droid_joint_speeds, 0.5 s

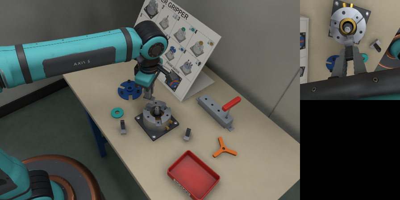R joints 0 -8 106 0 82 -129, 570 0 161, 0 0 -100, -78 -63 0, 14. Camera 324 -507 840, 27 55 -79, 90 -44 0

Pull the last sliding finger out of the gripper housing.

[0.08, 0.22, -0.21, 0.00, -0.01, -0.08, 1.00]
